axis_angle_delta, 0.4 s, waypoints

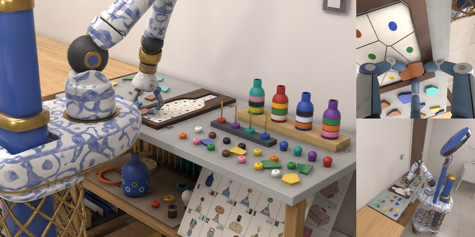R 356 139 16, -13 12 -98, -69 70 18, 43, tips 0 -30 132, 25 15 132, -25 14 132. Base. Camera -812 -1275 708, 64 67 -36, 72 -69 0

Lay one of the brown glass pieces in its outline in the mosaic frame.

position: -0.4 0.4 0.3; gripper: 4.4; thumb: 0.0 0.0 0.0; index: 0.1 0.0 0.0; middle: -0.1 0.1 0.0
base: 0.0 0.0 0.0
